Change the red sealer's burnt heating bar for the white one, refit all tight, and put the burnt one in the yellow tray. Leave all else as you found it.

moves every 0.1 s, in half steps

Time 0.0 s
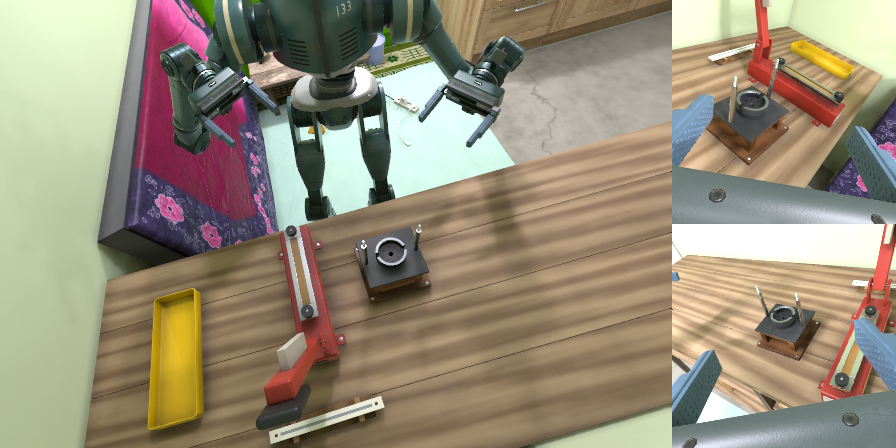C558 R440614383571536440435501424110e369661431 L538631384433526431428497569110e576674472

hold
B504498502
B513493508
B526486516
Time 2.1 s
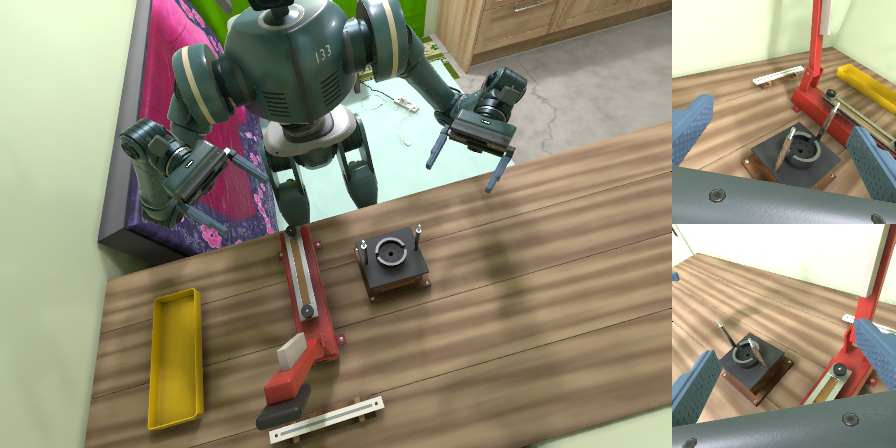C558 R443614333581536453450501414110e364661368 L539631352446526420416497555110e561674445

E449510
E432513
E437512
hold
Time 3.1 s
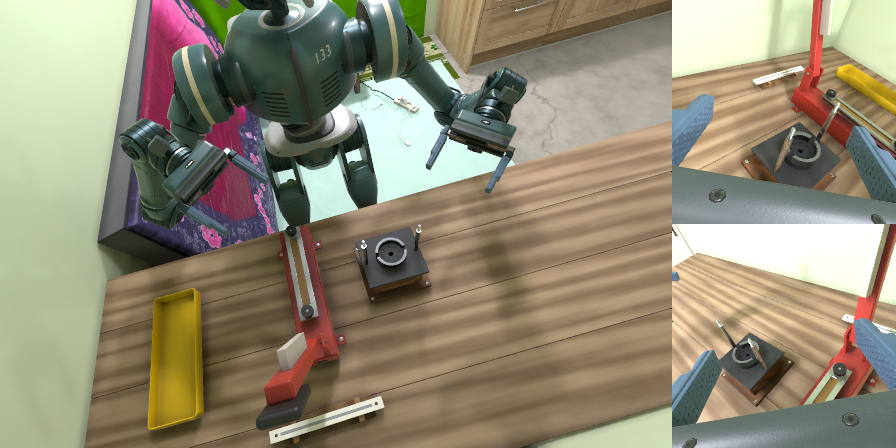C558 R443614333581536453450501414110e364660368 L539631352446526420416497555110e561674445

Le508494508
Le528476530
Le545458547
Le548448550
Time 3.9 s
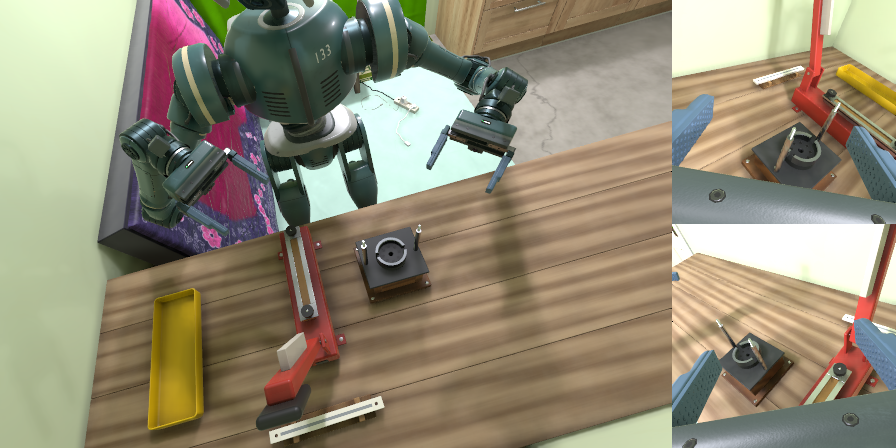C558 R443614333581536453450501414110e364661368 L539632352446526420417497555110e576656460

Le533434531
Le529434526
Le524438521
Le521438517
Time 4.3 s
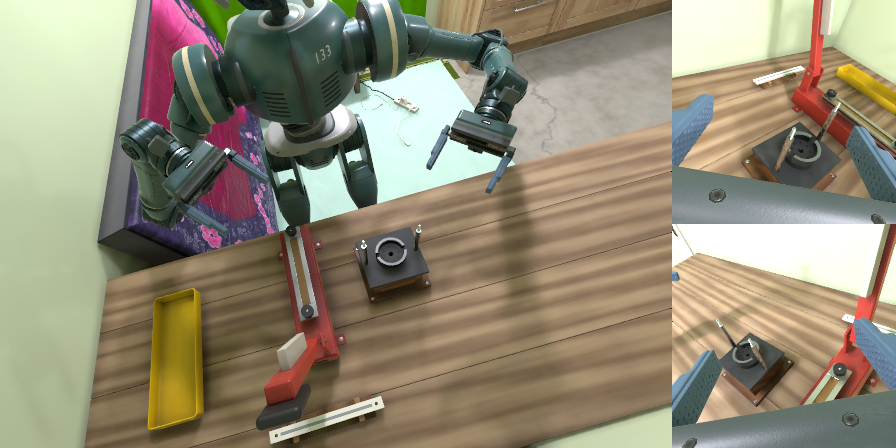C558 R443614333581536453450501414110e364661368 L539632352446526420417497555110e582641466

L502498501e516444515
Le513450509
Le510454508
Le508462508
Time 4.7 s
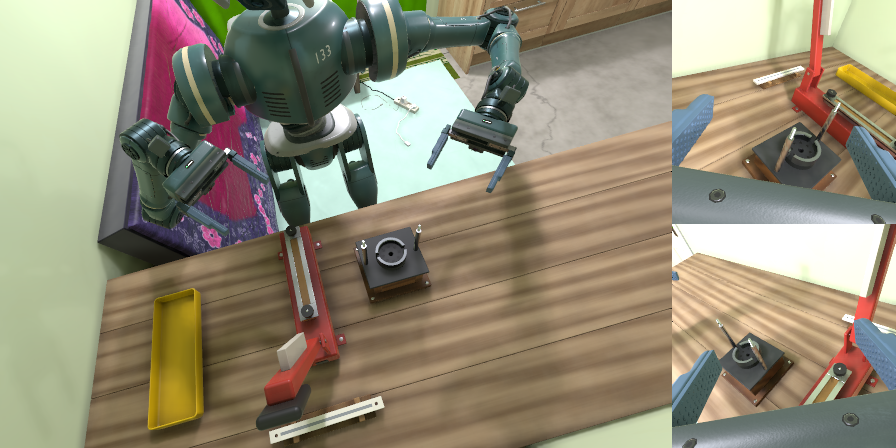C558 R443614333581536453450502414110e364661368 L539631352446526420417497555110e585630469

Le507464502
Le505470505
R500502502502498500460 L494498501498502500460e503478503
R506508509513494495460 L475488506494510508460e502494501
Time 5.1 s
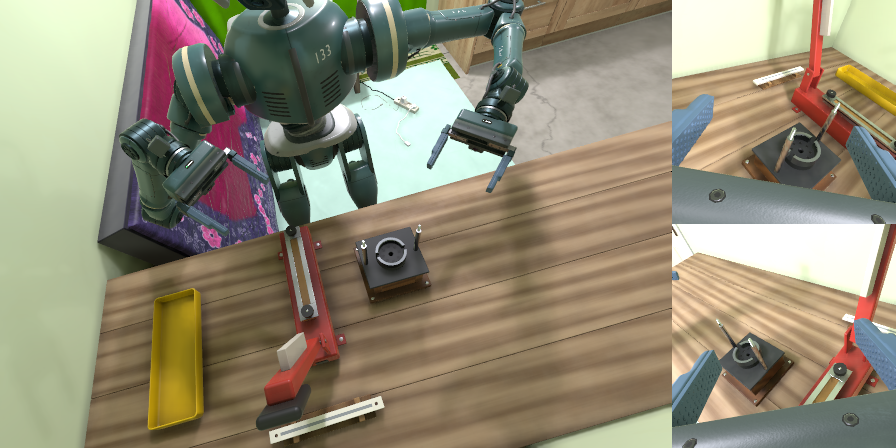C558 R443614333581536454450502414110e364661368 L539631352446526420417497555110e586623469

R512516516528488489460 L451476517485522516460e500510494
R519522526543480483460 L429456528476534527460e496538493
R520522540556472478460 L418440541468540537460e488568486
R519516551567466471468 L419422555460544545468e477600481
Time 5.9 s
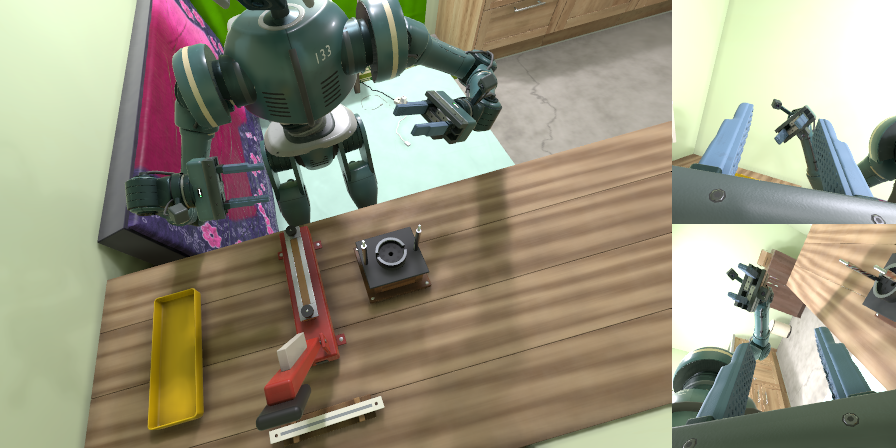C558 R448618350597511522503583444050e376674376 L514605372420454462458498591050e574658461

R479466530582460467500e536532530 L513458528485516557500
R473464515585458470500e536528530 L526474506498510558500
R471464501586456472500e532524527 L533490485510506557500
R474466486587456478500e524518523 L537508466522504554500
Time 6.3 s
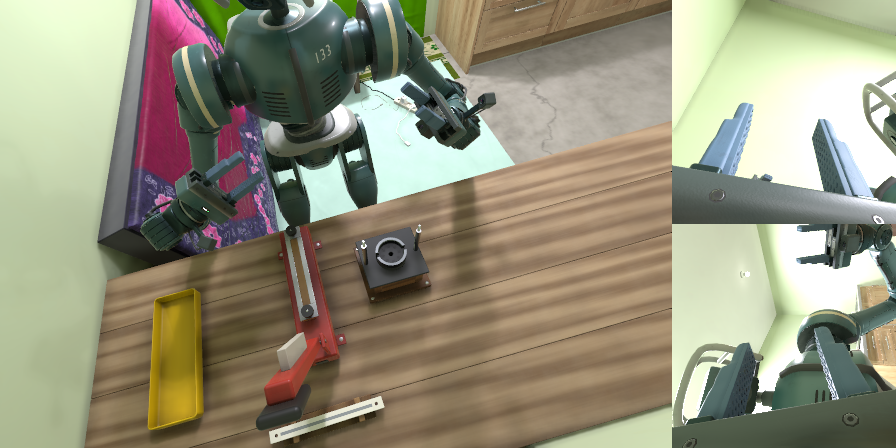C558 R442610354583467544532594510050e383680382 L519599374445423469470485594050e557675458

R479468472589454484500e519514520 L540520453530502552500
R490474461589450492500e514510513 L539532443536502553500
R505480453589448500500e506506509 L537540435540504554500
R522486447588446507500 L532542432540506554500
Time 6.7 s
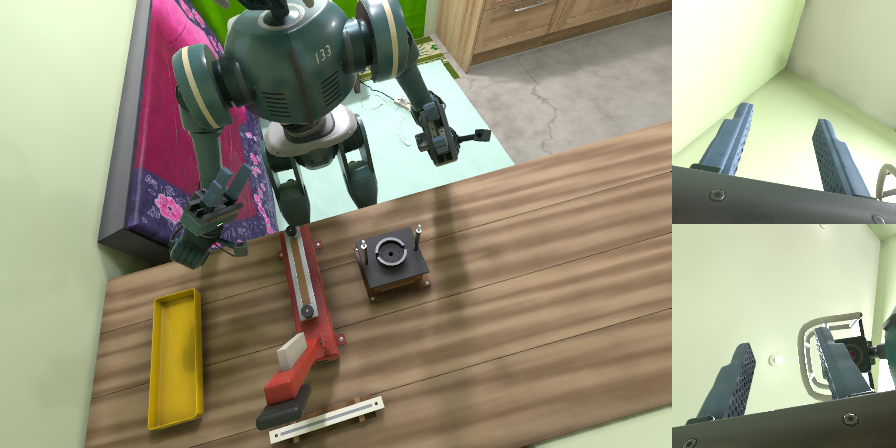C558 R439605347566436539524568570050e386682386 L527604364473416453482456588050e543683458

R539494443590446513500 L527538434536506555500
R558502442589446519500 L519524437530510561500
R572510443588446523500 L510504440524516564500
R585520444589448527500 L490478445515522566500
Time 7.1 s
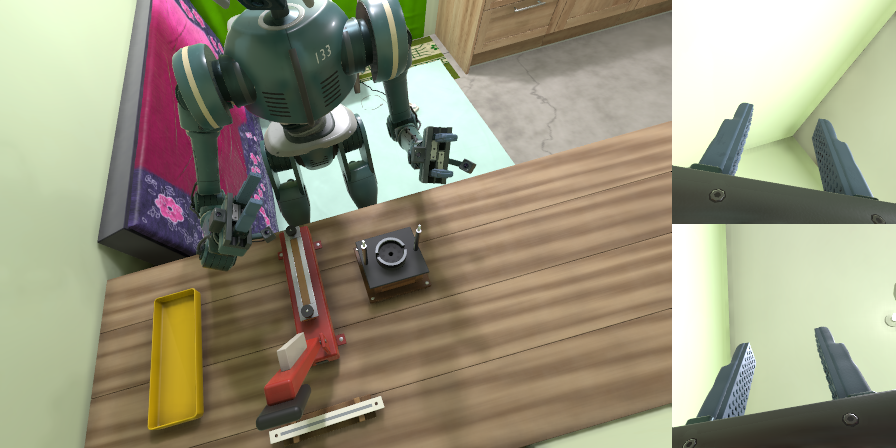C558 R451604333563423514478499597050e383680383 L532610348507427432520434572050e522689449

R585526452583454529500 L485474465507518546500
R551518473552474518500 L491486488
R519506493 L500500500500502502500
R502500501500500502500
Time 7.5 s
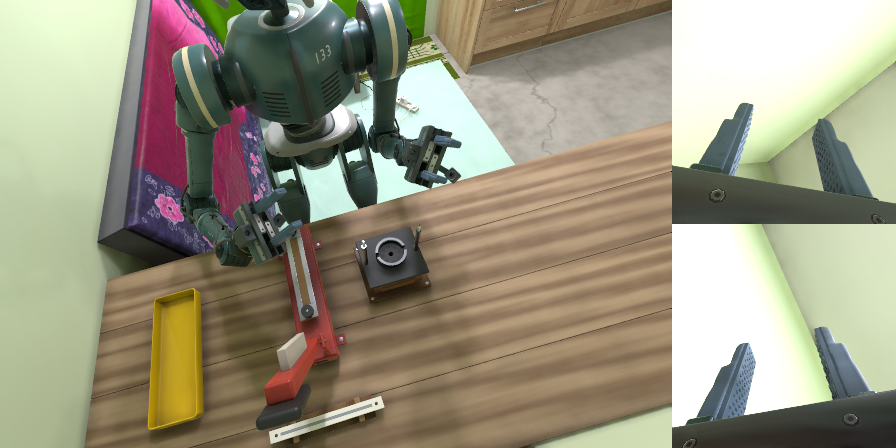C558 R463608327571429498460458582050e379677379 L530607343516432428539438568050e510690441

R498500500
hold
hold
R500498502
R500498502 L500500502
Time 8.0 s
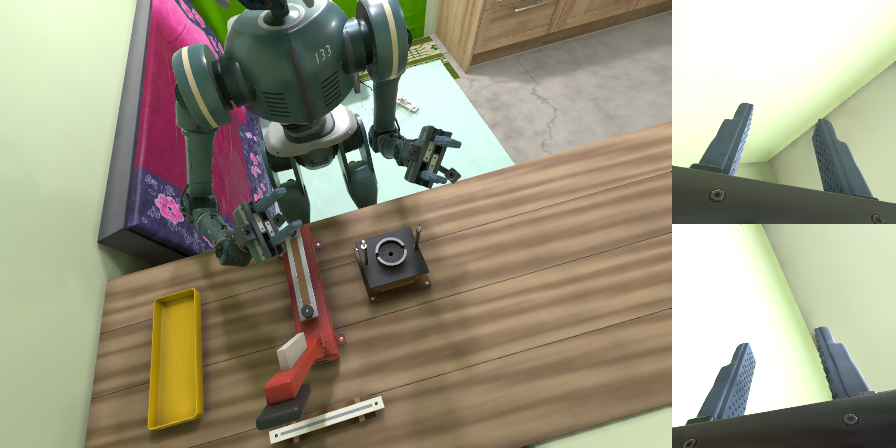C558 R463608327571430499460458582050e378676379 L530607343516432429539438568050e510690441

hold
hold
R501502498502500501500 L498498499
R508508484510502506500e502500500 L480494495500508500500
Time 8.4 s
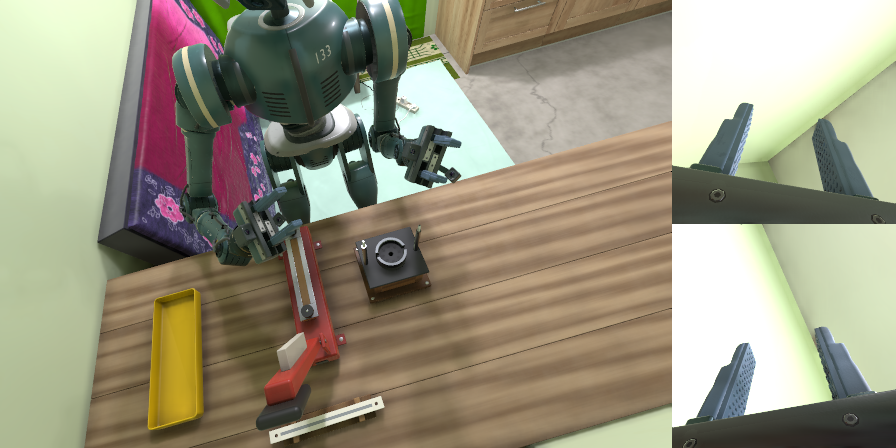C558 R463608327571430498461458582050e378676379 L530607343516432429539438568050e510690441

R516518465519506510500e499498496 L458488490502518500500
R526534440533510516500 L428484485505530497500
R534552423547514521500 L401482484507542494500
R537564418553518524500 L377484486509548487500
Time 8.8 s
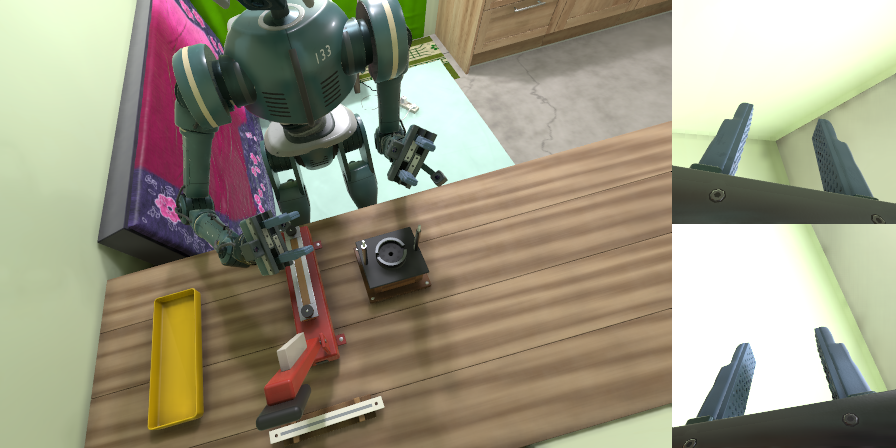C558 R469615315578441478472436571050e376674376 L515603340498434425551435556050e516690438

R538570422553518524500 L364488491514550480500e562490458
R537572435551514524500 L357496497516550471500
R536572448551510524500 L354504503517546461500
R535570460551508522500 L358516511516540447500
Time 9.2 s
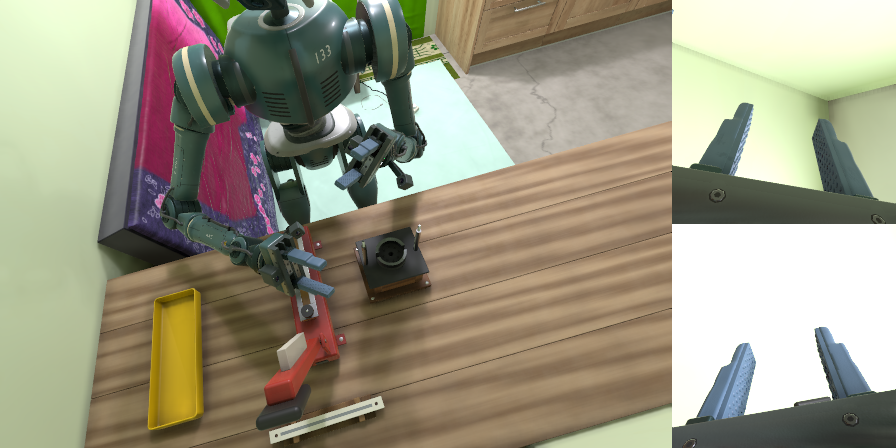C558 R478630301582470452492410542050e372665367 L485602339459447426551419529050e530686427

R531566467553508522500 L362524518513536435500e589440403
R522558472554508519500 L380534524506530424500e582424399
R510550473554510517500 L398542530498524420500
R502542477553512515500 L418546533494520417500
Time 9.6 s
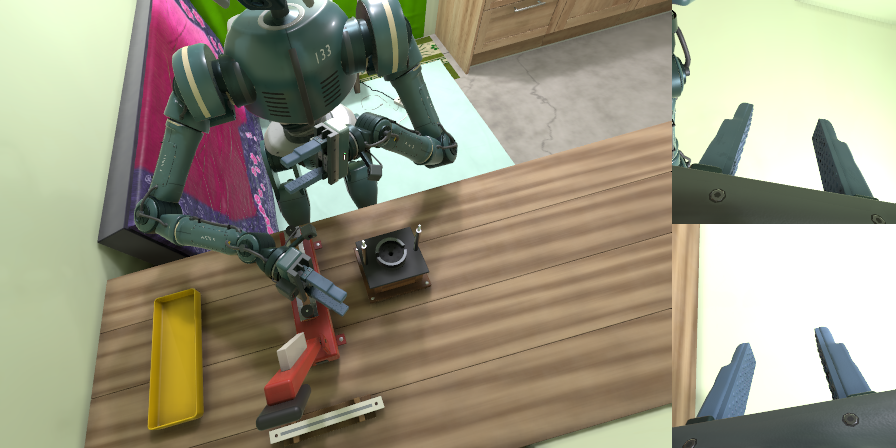C558 R483643294581503442506400503050e370650356 L458609344425483436507402518050e546672406

R495532481555514515500 L432548534488520419500
R491524488557516515500e505424462 L447550534484522419500e527394417
R491520498559516514500e510428467 L455554536482522420500
R490516511559514514500 L464558538483524422500
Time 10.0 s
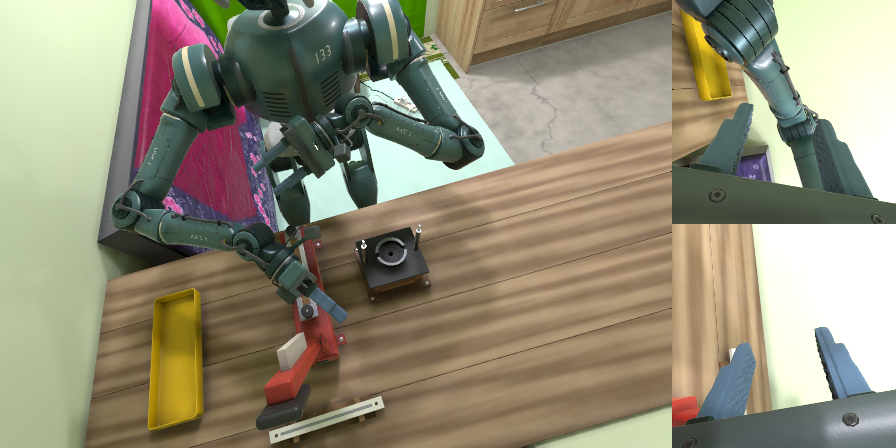C558 R481649291572537442515409460050e371634348 L446621352419526448454417531050e552649388

R491512523560512516500 L472562538485526423500
R491510537560510518500 L482566533487528425500
R488510550563510521500 L488572528491530424500
R484510558565510527500e531458482 L497576519499530422500e444424456
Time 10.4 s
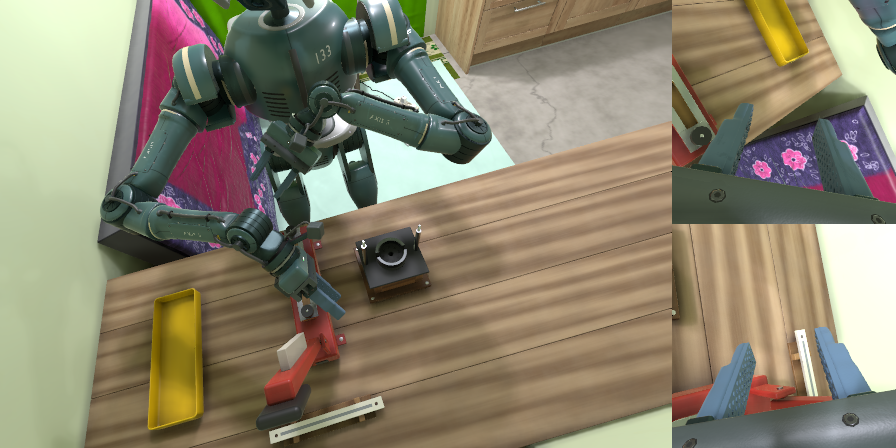C558 R479651298562566457520434428050e375625344 L441633358432560457427452549050e546629375

R475510558562510532500e533460483 L503576512508528424500
R458518548558518541500e539464484 L510576500519520427500
R441526529551528549500e544468485 L516574488528512431500
R432528507538534552500e542470487 L516562482537502443500
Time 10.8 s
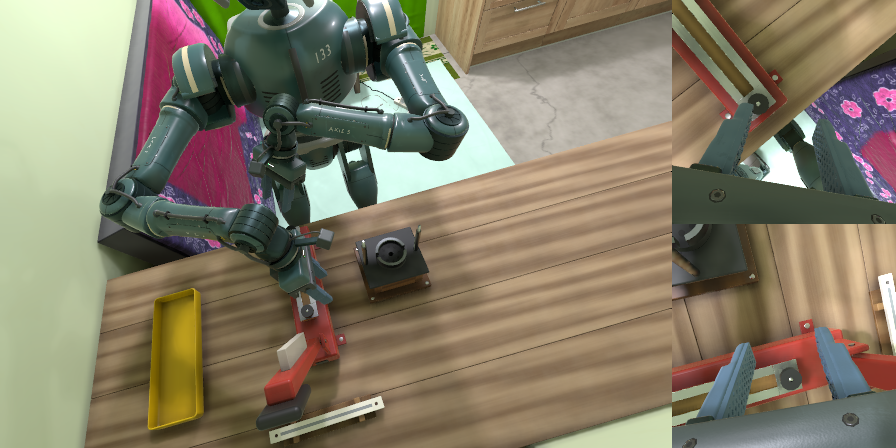C558 R470655309532594491520484403050e384617340 L443652358476594477421495561050e530617368

R431526488525534549500 L514546480537494458500
R445520485514530538500 L511530485530492472500
R462510489505522528500 L506516490521494484500
R480504495501510514500 L501508498
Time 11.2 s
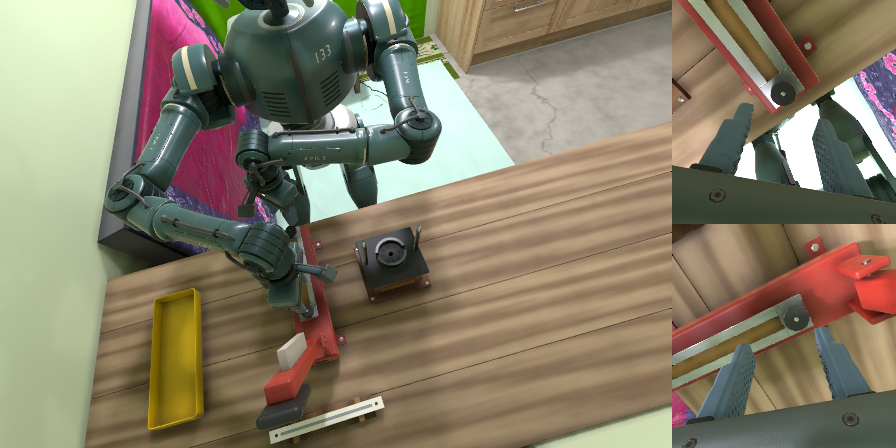C558 R458660307502600500500500400050e390613339 L445660355499600499418500557050e519616367

R493502498 L502502500501498498500
hold
hold
hold
hold
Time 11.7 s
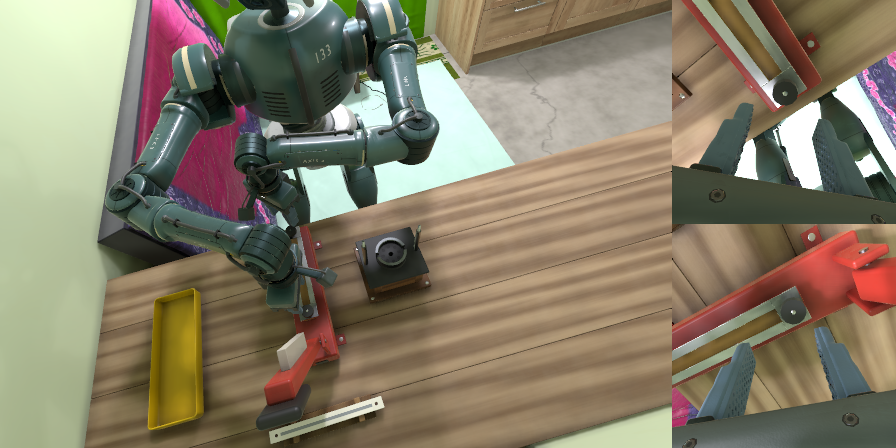C558 R458660306500600500499500400050e390613339 L446660355501600500417501556050e519616367

hold
R501502498
hold
R500500500500500502500
hold
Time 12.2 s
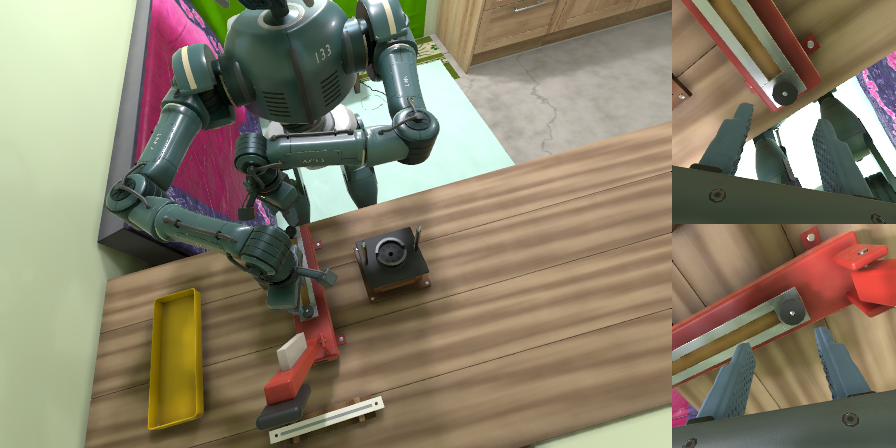C558 R458660306500600500499500400050e390613339 L446660355500600500417501556050e519616367

R500500500
R501508498500500500488 L500510500500500500488
R502522493 L500528498
R504532491 L500542498
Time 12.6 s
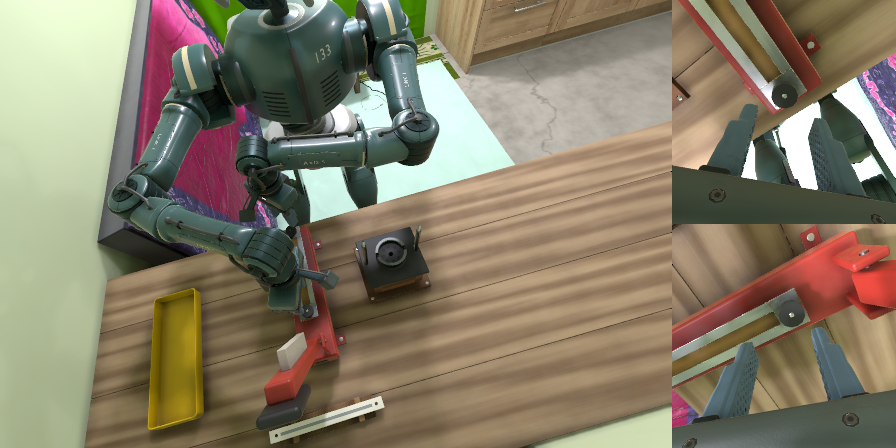C558 R458661306500600500499500400045e391614338 L446661355500600500417500556043e519617367

R505536488 L500546498
R504534491 L500544498
R500536494 L500544498
R501536498 L500540500
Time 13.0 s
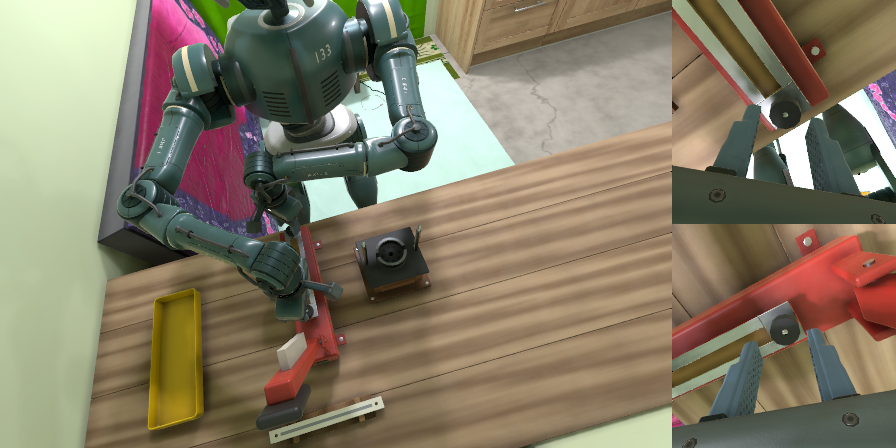C558 R459670304500600500499500400038e392618338 L445673354500600500417500556038e519623367

R500532500 L500532500
R500528500 L500522502
R500524498
R500518500 L500502500
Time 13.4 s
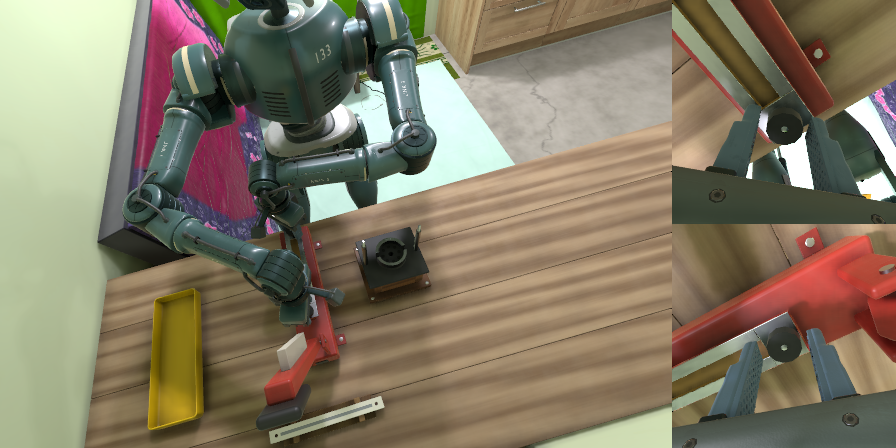C558 R459676303500600500499500400038e393621339 L445677355500600500417500556038e519625368

hold
hold
hold
hold
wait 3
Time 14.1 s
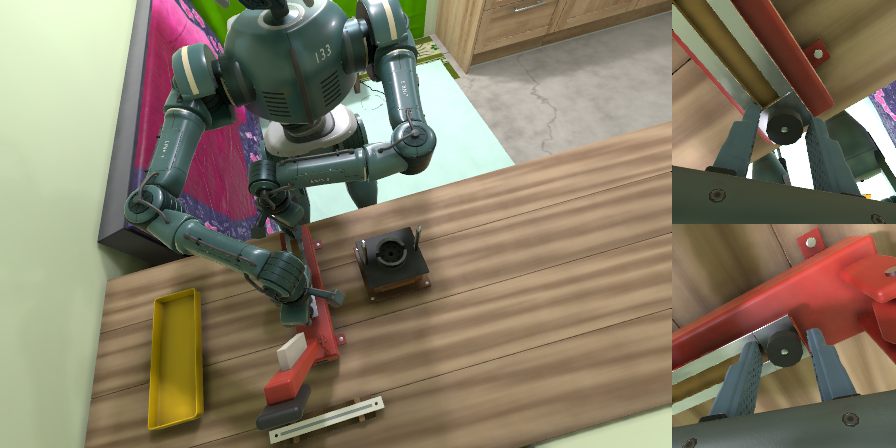C558 R459677303500600500499500400038e393621339 L445677355500600500417500556038e519625368

R498500500500488500480e500490498 L500500500500488500480
R498500500500472500500 L500500500500472500500
R500498500500440500500 L500500500500440500500
R500500500500408500500 L500500500500408500500
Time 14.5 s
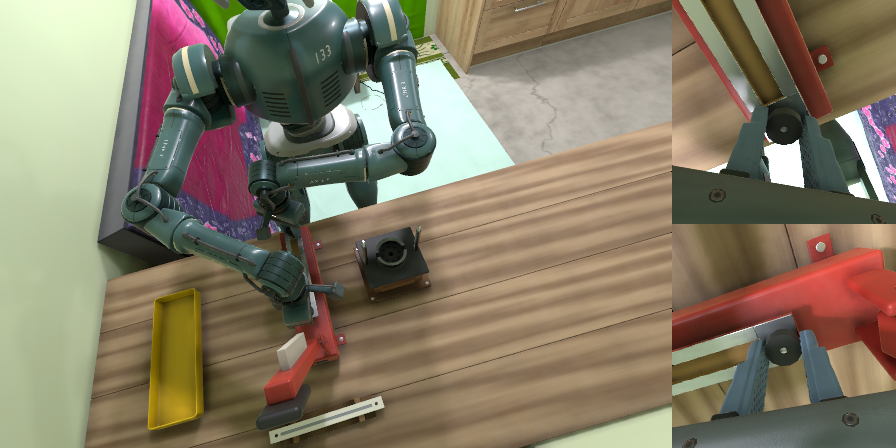C558 R458677303500600500523500403027e392620339 L445677355500600500406500535027e519626368

R500500502502394501500 L500500498500394500500e500508502
R500500502502392501500 L500500498500392500500
R500500502502390501500 L500500498500392500500
R500500502502390501500e500494500 L500500500500390498490
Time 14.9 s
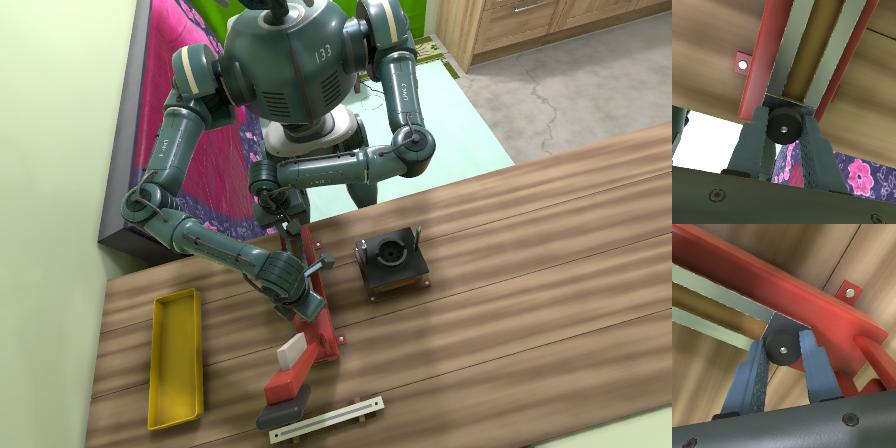C558 R459677303500600499586499449027e392620339 L445677355500600500410500457026e519629369

R499500502502390501500 L502500500500390498500
R499500502500392502500 L502500500500392498500
R499500502501392504500e502494500 L502500500500392498500
R499500502501392504500 L502500500500392498500
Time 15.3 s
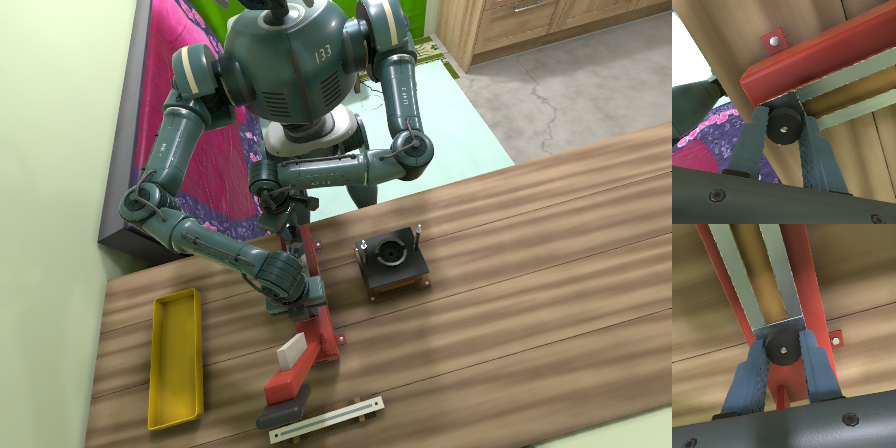C558 R459677303501600499596499528027e392619339 L445677355500600500470500405026e518633369

R497500503501392504500 L502500500500390498500e499508502
R497500503501392504500 L500500500500392498500e501492498
R497500503501390504500 L502500500500392498500
R496500501501392504500 L502500500500392498500e496506501
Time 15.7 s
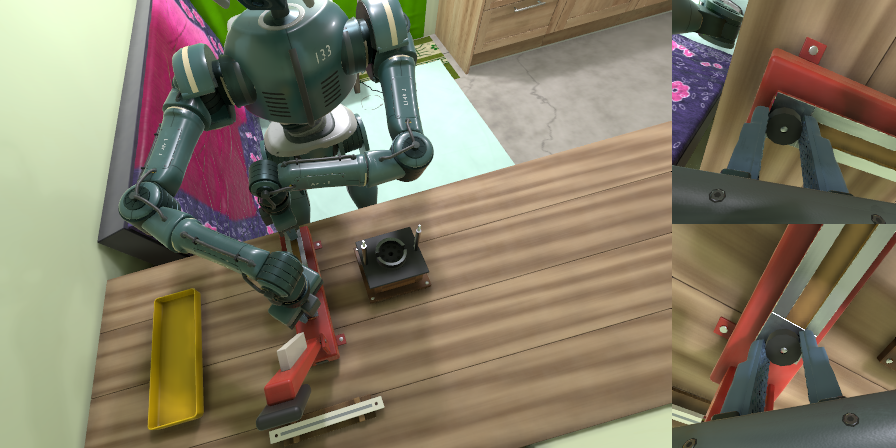C558 R459677303501600500554499584027e392619339 L445677355500600500540500408026e518634370

R496500501499392504500e502492500 L502500500500392498500e501490498
R496500501499392504500 L502500500500392498500e503488497
R496500501500392502500 L500500500500390498500
R496500499500392502500 L500500500500390498500e494508501
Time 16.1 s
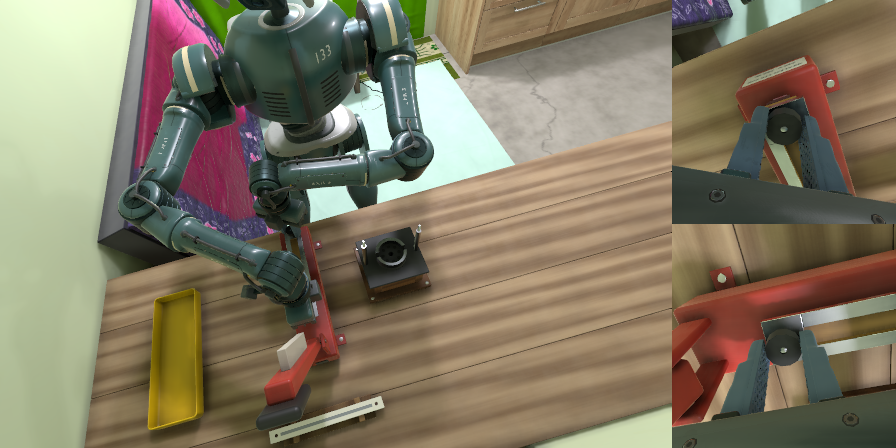C558 R459677303501600500466500594027e392618338 L445677355499600500597500476026e518634370

R496500499500392502500 L500500500501392498500e500492498
R496500499500392502500 L500500500501392498500
R496500499501392504500 L500500500500392498500e500506502
R498500499499398504500 L500500500500398498500e501490498
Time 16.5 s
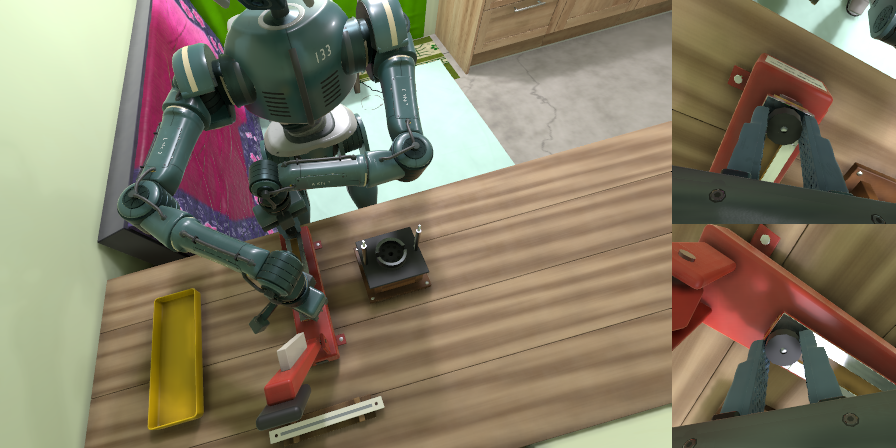C558 R459677304501600500408501539027e392618338 L445677355500600500584501554026e518634370

R498500499499436502500 L500500500500436498500
hold
hold
L500500500502500500500
hold
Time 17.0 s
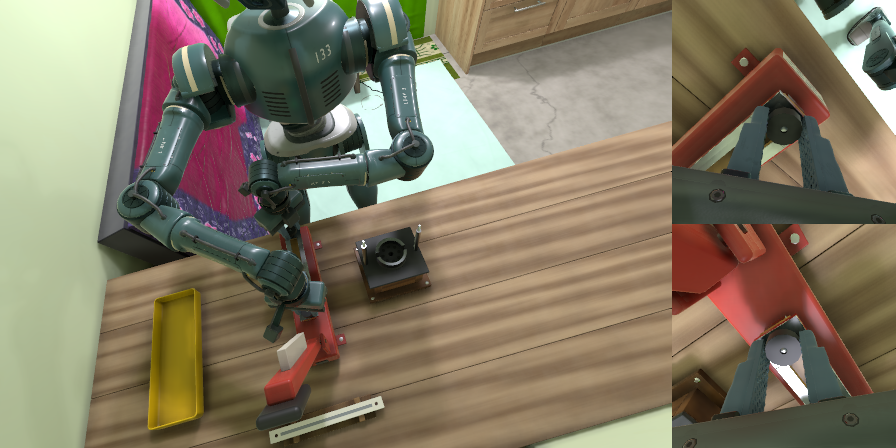C558 R459677304501600500401501512027e392617338 L445677355500600500565500576026e518633369

R498500499500508502510 L500500500500508500510
R498500499500546502500 L500500500500546500500e505486497
R500500498500588500500e502496500 L500500500502588500500
R502500500498608499500 L500500500502606500500
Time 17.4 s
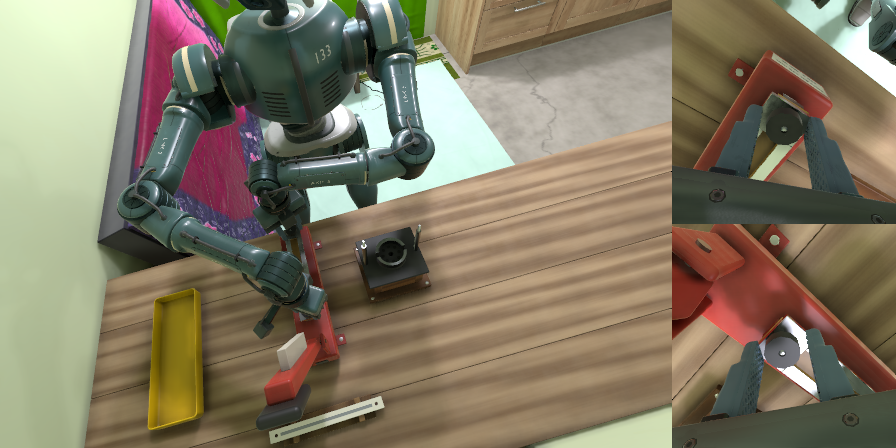C558 R458677303500600500406500535037e392617338 L445677355500600500582500558036e519630369

R500498500498610499500 L500500500500610500500
R500500502500610500500 L500500500500610500500
R500500500500612500500e504498499 L500500500500612502500
R500500500500612498500 L500500500500612502500
